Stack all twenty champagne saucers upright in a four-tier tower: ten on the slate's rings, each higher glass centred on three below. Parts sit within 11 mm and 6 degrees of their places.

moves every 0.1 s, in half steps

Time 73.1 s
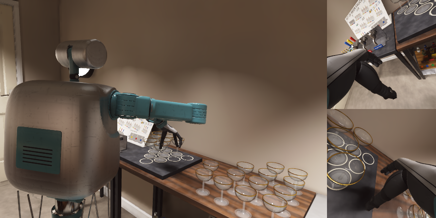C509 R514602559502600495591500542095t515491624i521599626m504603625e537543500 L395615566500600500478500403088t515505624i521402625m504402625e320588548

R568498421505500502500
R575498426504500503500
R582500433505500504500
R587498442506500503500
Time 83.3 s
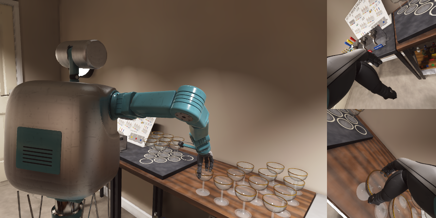C509 R551612502500600500558500582075t515504625i521593626m503594625e520523425 L395615566500600500478500403088t515505624i521402625m504402625e320589548

R498492505
R499482514t501524499
R497476536
R498474558500498500500
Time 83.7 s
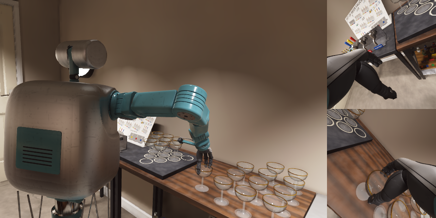C509 R551608507500600500557500582075t515503625i521592626m503594625e521522426 L395615566500600500478500403088t515505624i521402625m504402625e320589548

R499476583500496500500
R499482599
R497484609500496500500e553538569
R497484612502494499500
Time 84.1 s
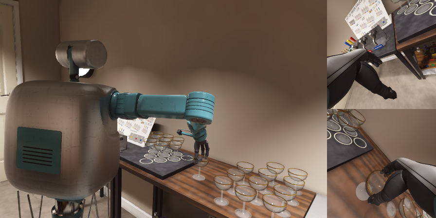C509 R550604529500600500555501584075t515503625i521592626m503594625e531527439 L395615566500600500478500403088t515505624i521402625m504402625e320589548

R497486612502494499500
R496486610500494500500
R498486611500494500500
R498486611502494499500
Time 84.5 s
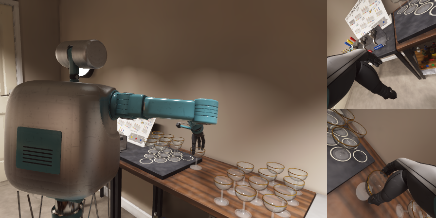C509 R549602553499600499551501586075t515503625i521592626m503594625e539534458 L395615566500600500478500403088t515505624i521402625m504402625e320588548

R496488610502494499500
R493490610502494499500
R490496609502496499500
R488502605501496497500
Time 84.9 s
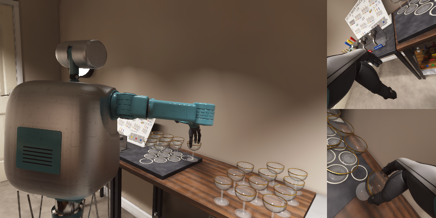C509 R548601576499600500548501588075t515503625i521592626m503594625e541540480 L395615566500600500478500403088t515505624i521402625m504402625e320588548

R487504595e489512591
R486508577502498499500
R489508554502498499500
R493508532
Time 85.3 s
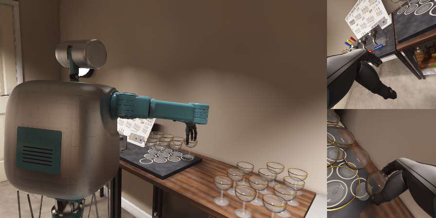C509 R545602591500600500546500589075t515503625i521592626m503594625e539542496 L395615566500600500478500403088t515505624i521402625m504402625e320588548

R497502515
hold
hold
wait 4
R502500499
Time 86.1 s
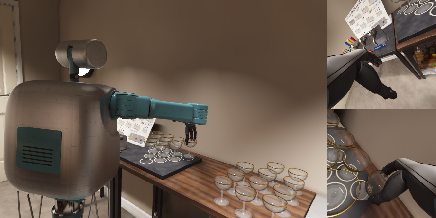C509 R545602592500600500546500589075t515503625i521592626m503594625e538543498 L395615566500600500478500403088t515505624i521402625m504402625e320588548

hold
Rt500524499m501492500
hold
R498500501
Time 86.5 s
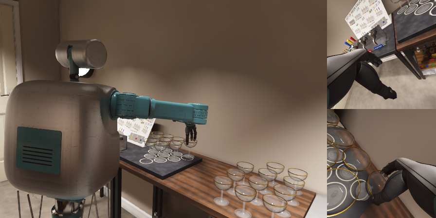C509 R545603592500600500546500589075t515503625i521592626m504594626e538543498 L395615566500600500478500403088t515505624i521402625m504402625e320588548

R491506505499500498500
R484512509500500496500
R486514508
R491512505t500518500i500488501m501494500
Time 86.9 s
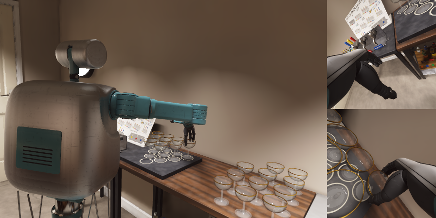C509 R543604593502600500546499589075t515503625i521592626m504594626e538544499 L395615566500600500478500403088t515505624i521402625m504402625e320588548

R497508502t500506500i500496500m500498500
Rt500499500i500501500m500501500
Rt500499500m500501500
Rt500499500i500502500m500502500
